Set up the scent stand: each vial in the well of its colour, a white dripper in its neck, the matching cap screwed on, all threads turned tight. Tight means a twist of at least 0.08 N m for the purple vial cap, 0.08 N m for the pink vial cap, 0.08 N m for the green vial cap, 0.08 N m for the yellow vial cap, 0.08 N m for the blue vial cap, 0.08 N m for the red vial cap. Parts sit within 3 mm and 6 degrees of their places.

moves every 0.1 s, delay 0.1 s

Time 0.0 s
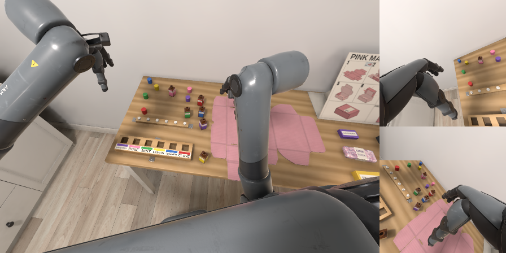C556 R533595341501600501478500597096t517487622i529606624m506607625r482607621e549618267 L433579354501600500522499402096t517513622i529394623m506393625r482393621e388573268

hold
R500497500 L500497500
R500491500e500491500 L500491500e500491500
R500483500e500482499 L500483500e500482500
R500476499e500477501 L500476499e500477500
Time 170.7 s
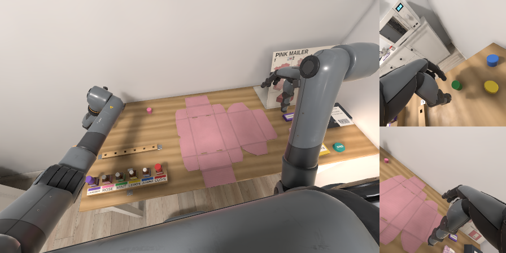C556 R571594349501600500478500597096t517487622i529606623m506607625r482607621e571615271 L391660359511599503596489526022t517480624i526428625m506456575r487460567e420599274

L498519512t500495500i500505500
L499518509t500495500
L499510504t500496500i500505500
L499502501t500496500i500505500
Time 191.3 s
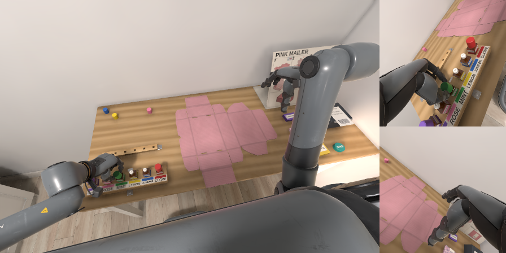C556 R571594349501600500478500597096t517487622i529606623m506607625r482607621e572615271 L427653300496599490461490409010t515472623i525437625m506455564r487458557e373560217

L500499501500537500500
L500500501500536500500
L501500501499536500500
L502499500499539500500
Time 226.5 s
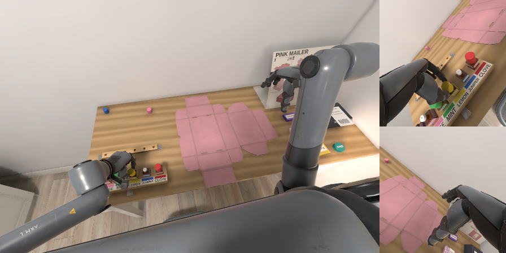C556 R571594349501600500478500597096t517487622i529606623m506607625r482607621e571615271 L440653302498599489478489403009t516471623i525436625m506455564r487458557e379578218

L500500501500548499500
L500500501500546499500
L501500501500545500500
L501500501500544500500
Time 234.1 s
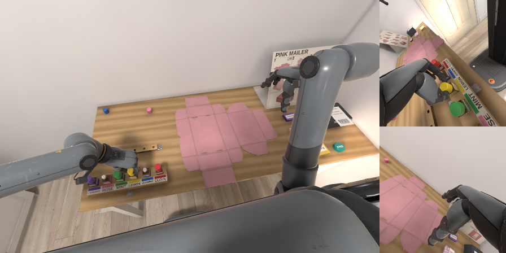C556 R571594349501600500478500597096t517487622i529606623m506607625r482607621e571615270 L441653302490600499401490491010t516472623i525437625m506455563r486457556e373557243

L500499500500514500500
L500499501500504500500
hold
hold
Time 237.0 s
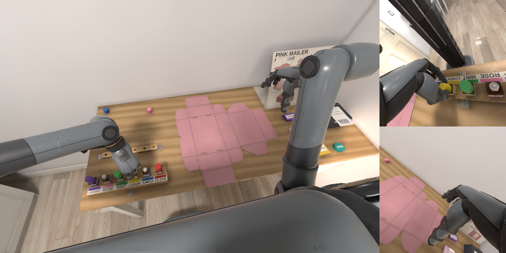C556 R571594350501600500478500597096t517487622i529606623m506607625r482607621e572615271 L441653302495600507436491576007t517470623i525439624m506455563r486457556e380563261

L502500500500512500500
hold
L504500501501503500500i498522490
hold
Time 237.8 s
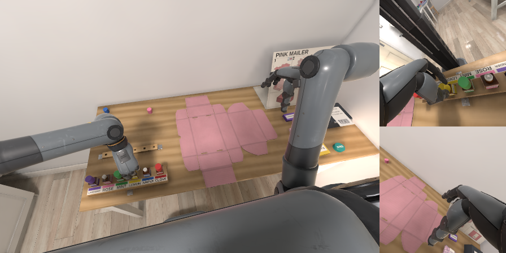C556 R571594350501600500478500597096t517487622i529606623m506607625r482607621e572615271 L441653302496600508451491586005t517469623i525441624m506455563r486457556e382564264

L503500500500512500500
Lt503475491i498524489
hold
L505500500501501499500
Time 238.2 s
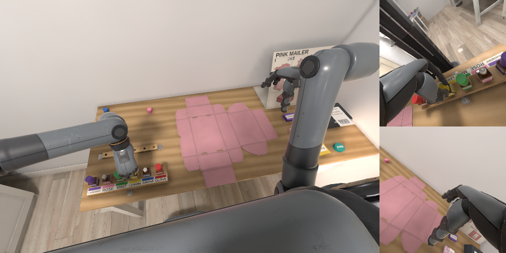C556 R571594349501600500478500597096t517487622i529606623m506607625r482607621e572615271 L440653302496600508464491593002t516467622i524444623m506455563r486457556e383564265

hold
L506500500
Lt504474490i498523488
L501500500500500500500
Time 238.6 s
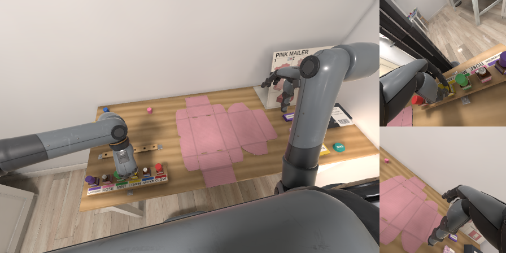C556 R572594350501600500478500597096t517487622i529606623m506607625r482607621e572615271 L440653302497600508464491593000t516466622i524446623m506455563r486457556e383564265

hold
Lt504478491i499515492
Lt504478491
hold
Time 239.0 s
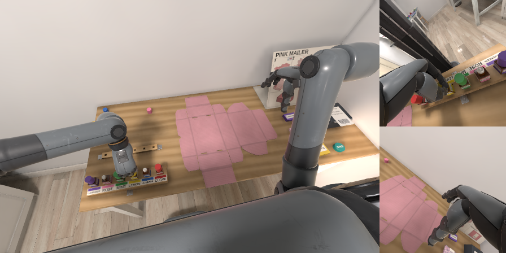C556 R571594349501600500478500597096t517487622i529606623m506607625r482607621e572615270 L439653302496600508464491593000t516462621i523454620m506455563r486457556e383564265

L500500500500500500500t504477491i499516491
L501500500
Lt504478490
hold
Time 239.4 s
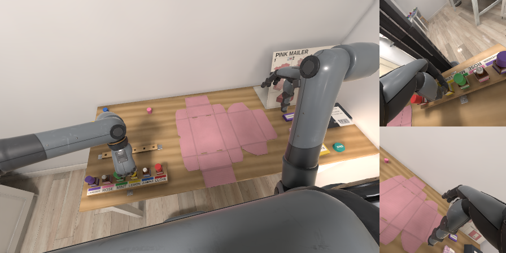C556 R571594349501600500478500597096t517487622i529606623m506607625r482607621e572615271 L439653302496600508464491593000t515460622i523454621m506455563r486457556e383564265

L500500500i499516490
Lt504480489i499515490
hold
Lt504481490i499514491
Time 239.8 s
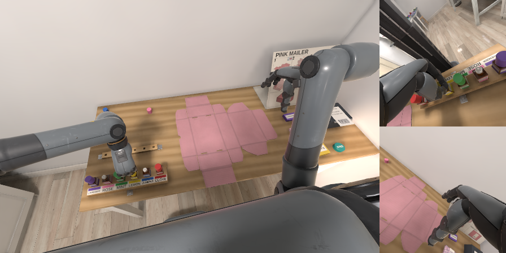C556 R571594349501600500478500597096t517487622i529606623m506607625r482607621e572615271 L438653303496600508464491593000t514459621i523454621m506455563r486457556e382564265

Lt504482491i499513492
L506499498t503489494i500506495m500501502r500501502
L510499497500500499500t502505500i501489503m500501507r500501505
L509497498500490499500t500519502i503474506r500504507
L507493499500476499500t499522502i502471506m500502508r500502507
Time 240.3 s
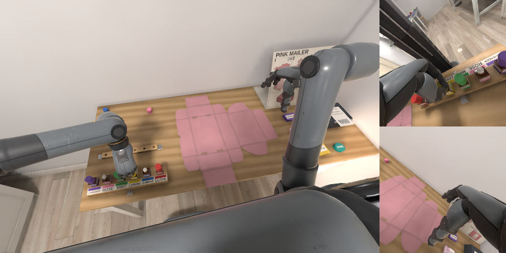C556 R571594349501600500478500597096t517487622i529606623m506607625r482607621e572615271 L440653302496600508464491593000t514461620i524453620m506456565r487458558e383564265

L506492499500462500500t500517502i503470505m500500506r500500506
R503500498 L507492499500452500500t501507501i503472504r500499504
R504500498 L508494499500447499500i502473503e485488469
L510497501501446499500t501498501i502474503e487486470
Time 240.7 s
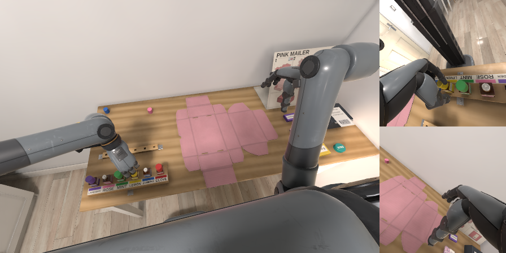C556 R572594349501600500478500597096t517487622i529606623m506607625r482607621e573615270 L439651303491599505424490564017t514481622i525440623m506457574r487460566e379561256

L511498504502447499500t501498501i502474502
R505503503 L511498507502447499500i502472502
R505503503 L512499510502449498500i503469502
L510500511502453498500t501499500i503467503e498515466
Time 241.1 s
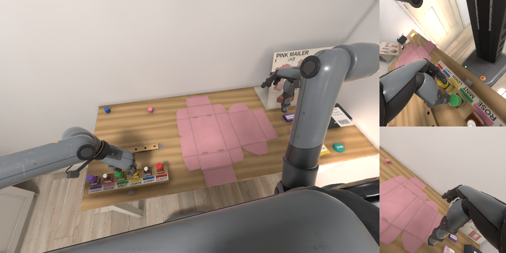C556 R572594350501600501478499597096t517487622i529606623m506607625r482607621e573615272 L439650302488599497401488492015t515479623i525441622m506456574r487460567e374555244

L504504504500453499500t501499500i502477502e501526460
R498500502 L498502499501453500500i499508501e503525460
R495498499 L497500495502452500500t501499500i498519500
R496498499 L498502495502450500500i498518499
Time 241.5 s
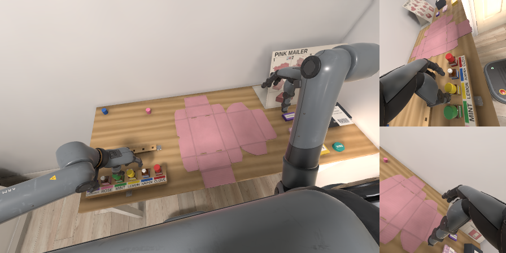C556 R571595349500600500478500597096t517487622i529606623m506607625r482607621e571615270 L439650303492599491429488431029t516479623i527411625m506456574r487460567e373563227

L500506497501447500500i499510499
L501508499501446501500
R502501501 L501508499501447501500i500502500
L501504499501454501500t500497500i499505500
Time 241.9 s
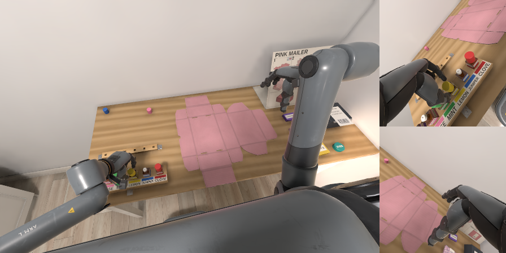C556 R571594350501600500478500597096t517487622i529606623m506607625r482607621e571615271 L439653302500599489496489401019t517478623i526429625m506456574r487460567e381582215

R500500498 L501501498501464501500e528535498
R500500499 L501500499500479500500t500496500i500505500
Lt500496500i499505500
Lt500496500i500505500
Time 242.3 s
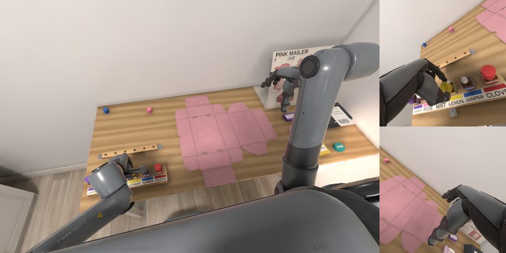C556 R571594350501600500478500597096t517487622i529606623m506607625r482607621e571615271 L440653301505599490546489412014t517475624i525434625m506456574r487460567e393597213

Lt501500500i500501500
Lt501494499i500506498m500500499r500500499
Lt501487497i499512496m500500497r500500497
Lt501482495i498517494
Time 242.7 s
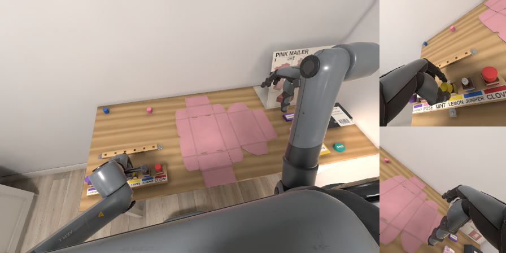C556 R571594349501600500478500597096t517487622i529606623m506607625r482607621e572615271 L440653301505599490547489412012t517475624i525435625m506456574r487460567e393597213

L500500500500504501500t502477492i498522491m500500497r500500497
L500500500500512500500t503476491i498524489m500500497r500500497
L500500500500517500500t504475491i498526488m500500497r500500497
L500500500499519500500m500500497r500500497
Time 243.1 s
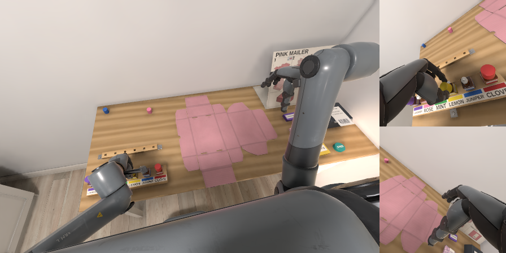C556 R571594349501600500478500597096t517487622i529606623m506607625r482607621e571615271 L440653301504599490540489409009t516471623i525437625m506456571r487459563e391595213

L500500500499517500500m500500497r500500497
L500500500500497500500m500500497
Lt501474491m500500497r500499497
hold
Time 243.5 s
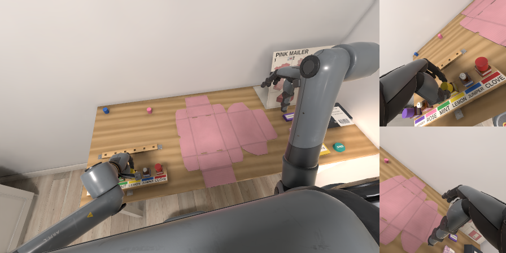C556 R571594349501600500478500597096t517487622i529606623m506607625r482607621e572615271 L440654302502599489526489404009t519472623i525437624m506456567r487459559e389592213

Lm500499498
Lm500499498r500499499
L500500499500501500500
L500500499500506500500
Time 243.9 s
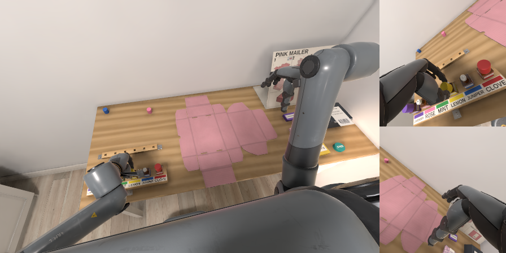C556 R571594350501600500478500597096t517487622i529606623m506607625r482607621e572615271 L440654302502599489530489405010t517472623i525437624m506455564r487458557e389593213

L499500500500511500500
L499500500500512500500
L500500500500511500500
L500500499500507499500t499474491r500499499
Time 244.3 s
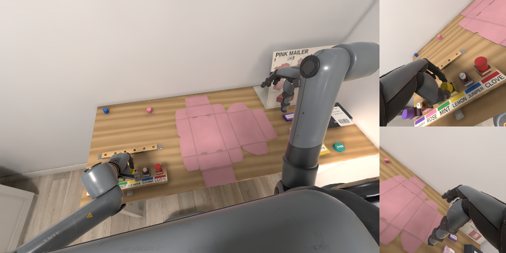C556 R571594350501600500478500597096t517487622i529606623m506607625r482607621e571615271 L440654302500599489519489402010t519472623i525437624m506455563r487458557e387590213

hold
hold
hold
hold
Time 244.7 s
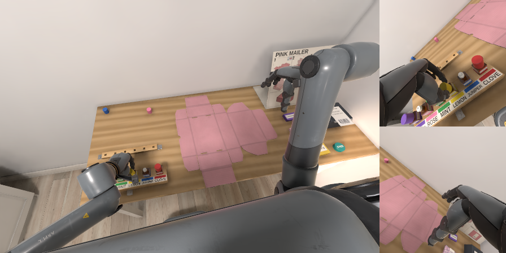C556 R571594349501600500478500597096t517487622i529606623m506607625r482607621e571615271 L440653302501599490513490401009t517471623i525437624m506455563r486457556e386588213

Lt501487496i499513495
Lt501500500i500500501
Lt500501500i500499500
L499499500t500502500i500499500
L500492500t499502500i500499499
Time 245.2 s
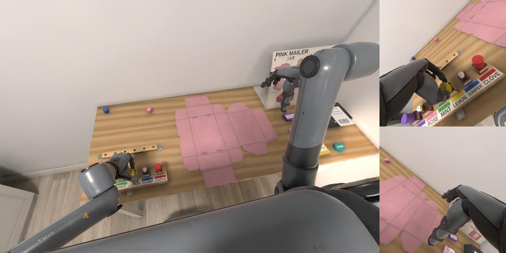C556 R571594350501600500478500597096t517487622i529606623m506607625r482607621e571615271 L440653302501599489513490401012t517473623i525435625m506455563r486457556e386588213

L500483503t499502500i500498500
L500479520t500506500i501493500m500501504r500502504e496499519
L500481540500499500500i500494500m500502507r500501505e499507536
L498488554500498500500m500501508r500501505
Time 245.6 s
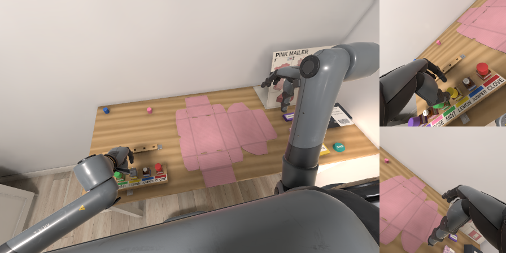C556 R571594350501600501478500597096t517487622i529606623m506607625r482607621e571615271 L440647308501599490513490401017t517477623i526431625m506456565r487458558e384587217

L498494560500498499500i500498500m500500507r500501506
L498498560500498499500m500499505r500501505
L498500559501498500500r500501504
L498502559501498500500r500501503
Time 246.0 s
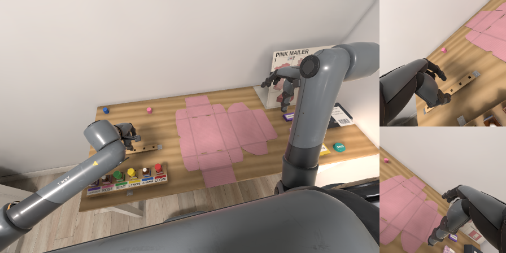C556 R571594349501600500478500597096t517487622i529606623m506607625r482607621e572615271 L439644332502599489516489402021t517480623i526428625m506456574r487459565e388593236

L498504559501497500500m500500501e518502546
L497506560501497500500
L497508560501497500500
L497511559501498500500
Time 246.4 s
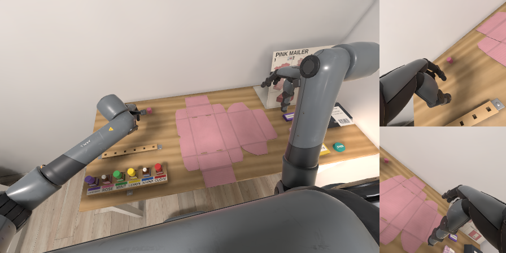C556 R571594349501600500478500597096t517487622i529606623m506607625r482607621e572615271 L438646358502599489519489403021t517480623i526428625m506456575r487460567e396594257

L497515558501498500500
L497519556501498500500
L498523552501498500500e540484543
L498524541e538483535
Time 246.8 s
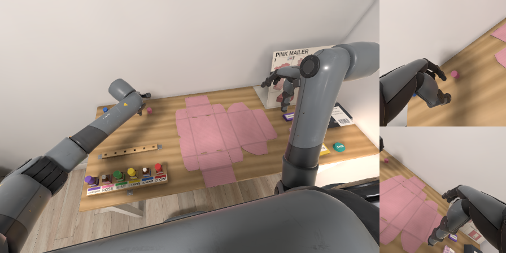C556 R571594350501600500478500597096t517487622i529606623m506607625r482607621e572615271 L437653383504599489522488403021t517480623i526428625m506456575r487460567e411591276

L498520528502499501500
L498512513
hold
hold
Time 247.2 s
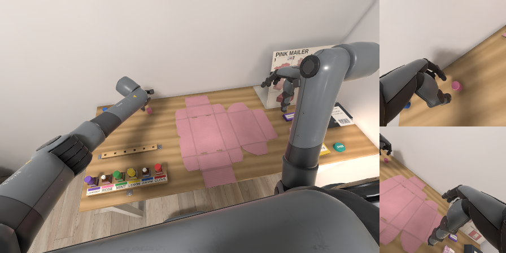C556 R571594349501600500478500597096t517487622i529606623m506607625r482607621e571615271 L436659393503599490523489403021t517480623i526428625m506456575r487460567e425586288

hold
hold
L500501500
L500501500
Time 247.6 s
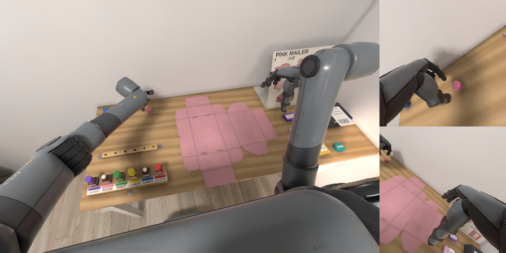C556 R571594349501600500478500597096t517487622i529606623m506607625r482607621e572615271 L436660393503599490523490403021t517480623i526428625m506456575r487460567e425586288

L500502499
hold
hold
hold
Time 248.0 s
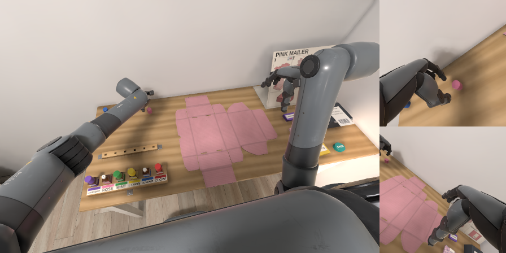C556 R571594350501600500478500597096t517487622i529606623m506607625r482607621e572615271 L436660393503599490523490403021t517480623i526428625m506456575r487460567e425586288

hold
L500499500e506504499
Le510507498
Le511507498
hold
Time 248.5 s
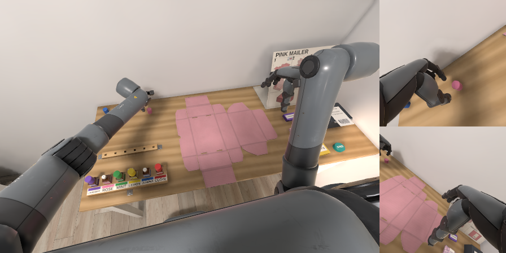C556 R571594350501600500478500597096t517487622i529606623m506607625r482607621e572615271 L436660393503599490523490403021t517480623i526428625m506456575r487460567e427588287

hold
hold
L506507502
L512515503t500498500i500501500
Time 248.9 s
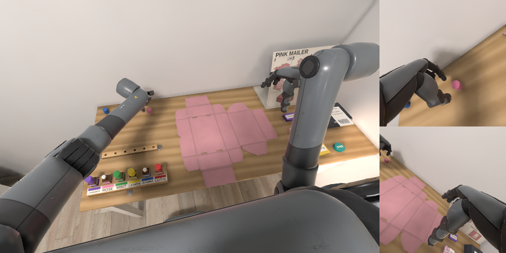C556 R571594350501600500478500597096t517487622i529606623m506607625r482607621e572615271 L436661393503599490523490403021t517480623i526428625m506456575r487460567e429589287

L513519503t500496500i500504500
L509518502t500496500
L505512500t500496500i500504500
L501504500t500497500i500504500
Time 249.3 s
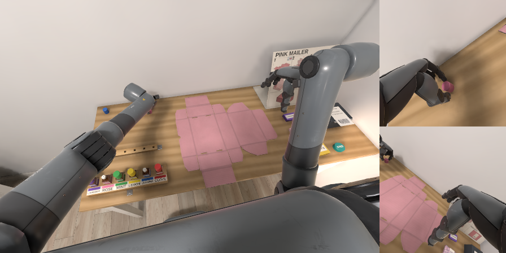C556 R571594349501600500478500597096t517487622i529606623m506607625r482607621e571615270 L441668394503599490523490403016t517476623i526431625m506456575r487460567e439586291

Lt500497500
Lt500497500i500504500
Lt500497500i500504500
Lt500498500i500502500
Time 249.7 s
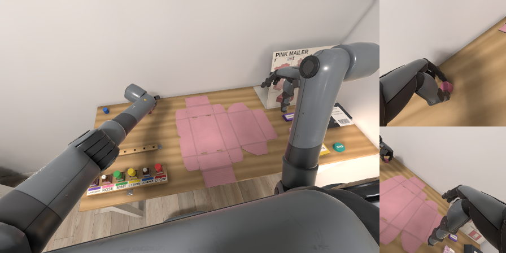C556 R571594350501600500478500597096t517487622i529606623m506607625r482607621e572615271 L441669394503599490523490403012t517474623i525434625m506456575r487460567e442585292

Lt501491498i500508497m500500498r500499498
Lt502485496i499514495m500500497r500500497
Lt502483495i499516494
Lt503482495i499516495m500500497r500500497
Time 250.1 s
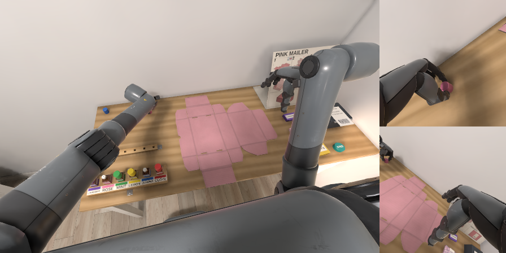C556 R571594350501600500478500597096t517487622i529606623m506607625r482607621e571615271 L441669394503599490523490403010t516472623i525436624m506456573r487460565e442585292

L500499500t503483495m500500497r500500497
Lm500500497r500500497
Li499517494m500500497r500500497
hold
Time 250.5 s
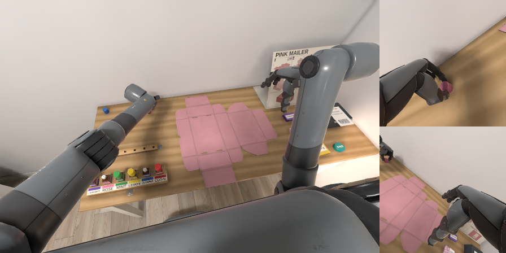C556 R571594350501600500478500597096t517487622i529606623m506607625r482607621e571615271 L441669394503599490523490403009t515471623i525436625m506456569r487460561e441585292

Lm500500497r500500497
hold
L500493499
L499481497t505484496m500500497r500499499
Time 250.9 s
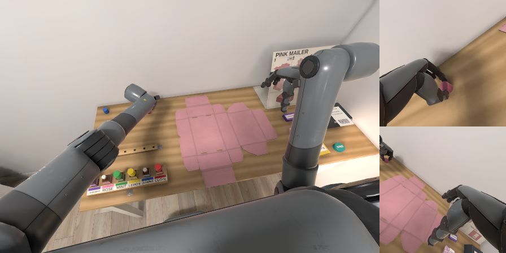C556 R571594349501600500478500597096t517487622i529606623m506607625r482607621e571615271 L441668394503599490523490403009t515471623i525436625m506456566r487460558e441585292

L496474489
L493474477e467529469
L490474468500499500500m500499499r500499499e476533462
L486475459e475530457
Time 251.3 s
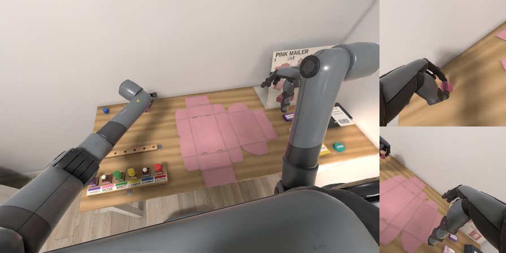C556 R571594349501600500478500597096t517487622i529606623m506607625r482607621e572615271 L439658388503600491523490403009t516471623i525436625m506456564r487459558e428594283

L484478449500499500500
L482484440500498500500
L481487437
L481490436499498500500
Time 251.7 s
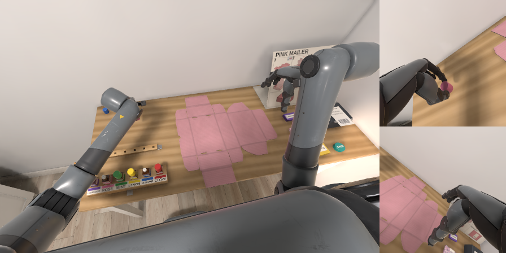C556 R571594349500600500478500597096t517487622i529606623m506607625r482607621e571615271 L432649365503600492526492404009t516471623i525436625m506455563r487458557e416606261

L483492437
L483495437499498500500
L482497437500498500500
L482498437e487492435
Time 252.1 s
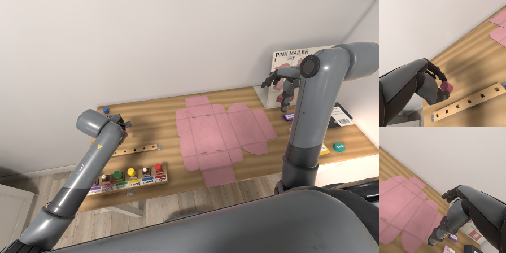C556 R571594349500600500478500597096t517487622i529606623m506607625r482607621e571615271 L424645338503600493529492405009t516471623i525436625m506455563r487458557e408610235

L482498437499499500500
L481500436499498500500
L482502436
L485505445
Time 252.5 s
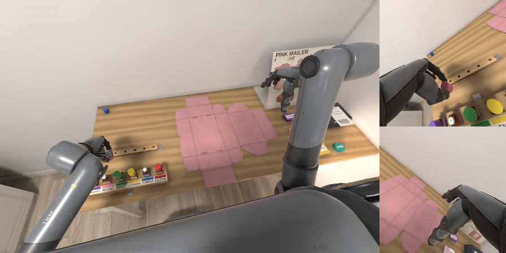C556 R571594350501600500478500597096t517487622i529606623m506607625r482607621e572615271 L417644311503600494531493405009t516471623i525436625m506455563r487458557e405605207

L489508460500499500500
L493508477
L497504492
hold
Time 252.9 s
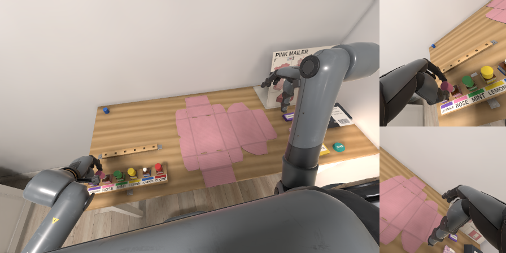C556 R571594350501600500478500597096t517487622i529606623m506607625r482607621e571615271 L412647297503600494532494406009t516471623i525436625m506455563r487458557e408597187

L500501500499500500500
hold
L500501500500500499500
L501502501501500498500
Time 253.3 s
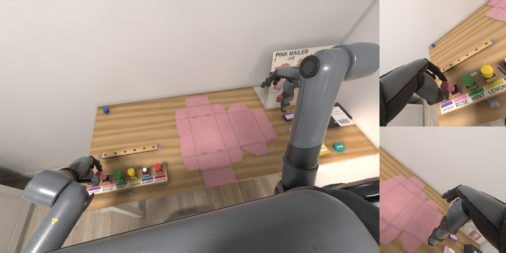C556 R571594350501600500478500597096t517487622i529606623m506607625r482607621e571615271 L412647296503600493532493406009t516471623i525436625m506455563r487458557e408596187

L501504501501500498500
L500506500
L500506500
L500505500t505484495r500499500
